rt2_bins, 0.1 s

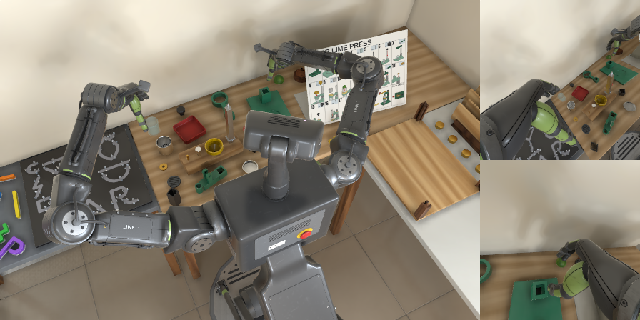R 631 -299 144, 13 22 -97, 84 -54 -1, 60, tips 15 9 124, 24 84 125, 7 84 125, -10 40 66, -22 39 60. L 399 228 410, -7 -25 -97, -96 27 0, 96, tips 15 12 123, 21 -106 124, 4 -106 125, -13 -107 122, -28 -104 102. Base. Camera -429 274 1309, 52 -21 -83, -41 -91 -3

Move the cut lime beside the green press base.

0 137 117 116 121 133 118 96 128 128 128 128 128 128 128 128 128 128 128 128 128 128 128 128 128 128 128 128 128 0 128 128 128 128 128 128 128 128 128 128 128 128 128 128 128 128 128 128
